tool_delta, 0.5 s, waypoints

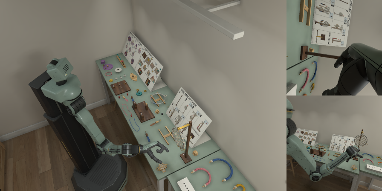R 47 1312 746, 75 51 -42, 55 -14 82, 48, tips 20 10 149, 20 101 150, 8 53 89, -14 49 80. Base. Camera 1519, -5 70 71, 100 7 0

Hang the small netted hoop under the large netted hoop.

R549483513551513536501t500501500i500501500m500500500r500500500 B500500500
